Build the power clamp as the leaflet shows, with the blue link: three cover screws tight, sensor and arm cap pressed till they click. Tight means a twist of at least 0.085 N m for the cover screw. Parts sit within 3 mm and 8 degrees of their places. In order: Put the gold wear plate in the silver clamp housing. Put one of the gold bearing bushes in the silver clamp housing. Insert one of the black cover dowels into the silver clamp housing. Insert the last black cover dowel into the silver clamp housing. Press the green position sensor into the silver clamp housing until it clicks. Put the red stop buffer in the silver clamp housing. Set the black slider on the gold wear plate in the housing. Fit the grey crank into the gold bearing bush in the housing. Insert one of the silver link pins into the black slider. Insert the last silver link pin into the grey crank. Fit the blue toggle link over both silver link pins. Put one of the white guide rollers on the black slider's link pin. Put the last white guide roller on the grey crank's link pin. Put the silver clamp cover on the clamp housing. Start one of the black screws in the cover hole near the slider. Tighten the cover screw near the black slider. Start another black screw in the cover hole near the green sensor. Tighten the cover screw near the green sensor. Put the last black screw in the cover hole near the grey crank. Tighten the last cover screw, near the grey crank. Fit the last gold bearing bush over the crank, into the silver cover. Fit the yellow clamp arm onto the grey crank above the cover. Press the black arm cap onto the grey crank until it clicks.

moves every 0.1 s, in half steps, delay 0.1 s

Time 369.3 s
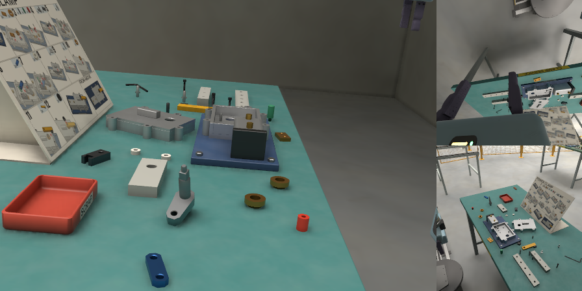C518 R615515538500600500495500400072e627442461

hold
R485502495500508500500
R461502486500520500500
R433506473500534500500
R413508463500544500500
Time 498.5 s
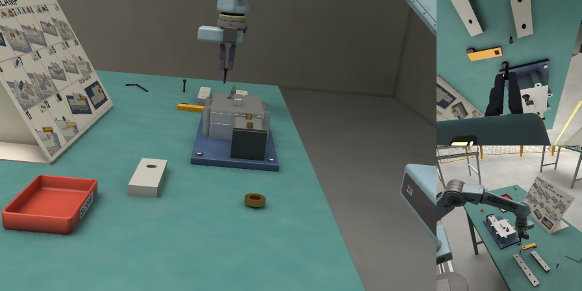C518 R513547551499600501600501495009e582470522

R536470400499450498500
R538474396499448498500
R538480396500448500500
R536486397498448501500
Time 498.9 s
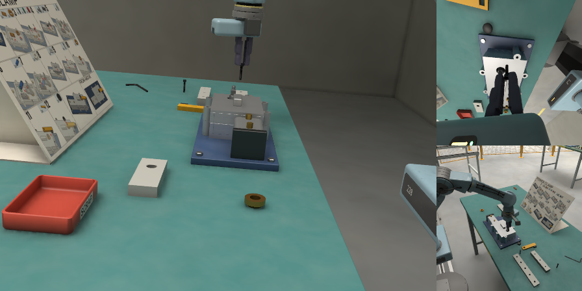C518 R521540529500600501594500533009e591457512

R536494397497448499500
R537502394499448498500
R533514403500452500500e520482474
R529526420500460500500
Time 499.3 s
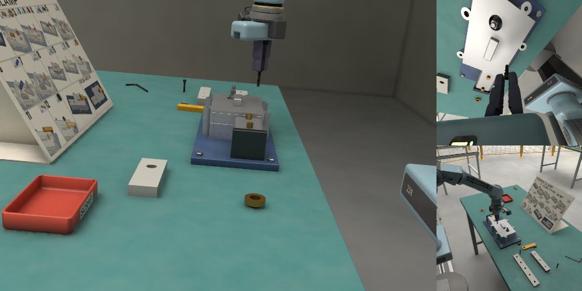C518 R529540507500600501575499566009e599450503

R519534447499474498500
R509534472499486498500
R503522489
hold
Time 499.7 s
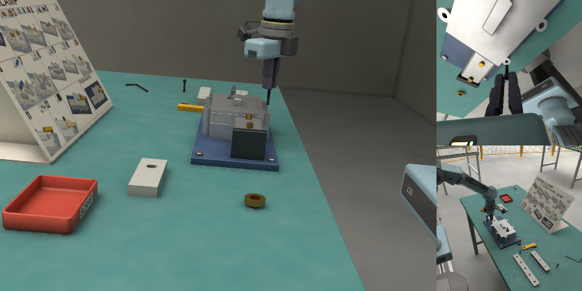C518 R533547497500600501562499579009e599449501

hold
hold
hold
R500504500
R498506501
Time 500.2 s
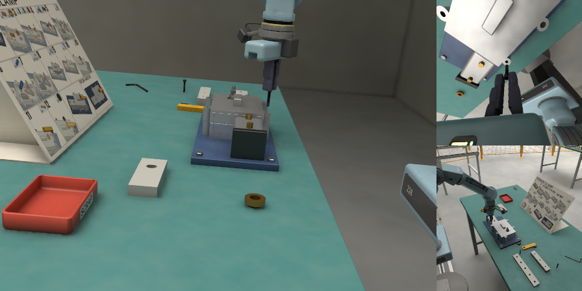C518 R533547497500600501562499578009e598449501

R498508501
R500508500
R500508500
R500508500
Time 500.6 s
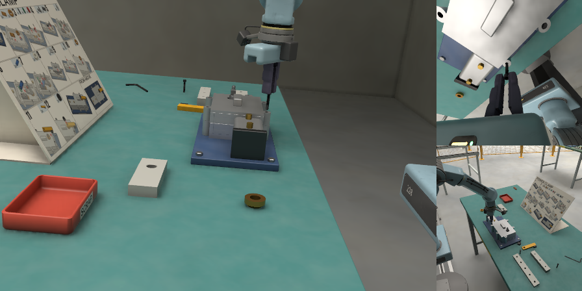C518 R532549497500600501562499579009e597450501

R500508500
R500508500
R500506500
R500506500
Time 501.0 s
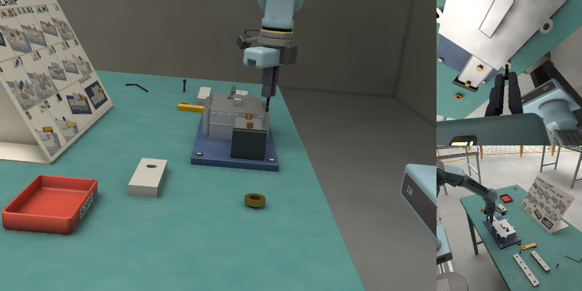C518 R532550497500600501562499578009e596450502

R500508500
R500512500
R500512500
R500510500
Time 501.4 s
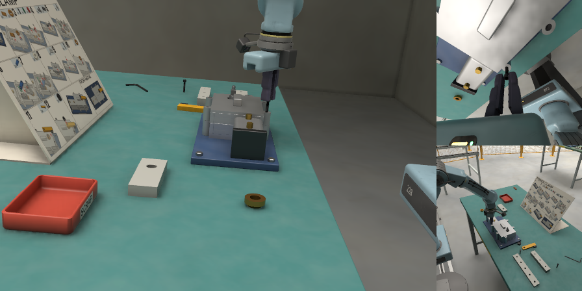C518 R532552497500600501562499578009e595451502

R500510500
R500512500
R500512500
R500512500
